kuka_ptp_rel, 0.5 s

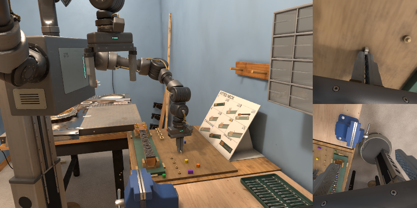R joints 152 39 -124 130 -68 41 -142, 381 -280 1343, 0 0 -100, -70 -72 0, 110. L joints 79 23 -113 81 -62 -6 -97, 538 210 913, 0 0 -100, -91 -41 0, 4. Torso joints 905. Base. Camera 577 -877 1417, -13 96 -23, 99 13 -4

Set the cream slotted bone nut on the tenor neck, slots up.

R: PTP_REL {A1 -0.18, A2 0.01, A3 -0.01, A4 0.12, A5 0.11, A6 -0.22, A7 0.15}
L: PTP_REL {A1 3.76, A2 11.09, A3 5.61, A4 21.99, A5 -8.86, A6 -4.72, A7 33.29}
L: GRIP(0.0)
SET_torso({t1 1.4})
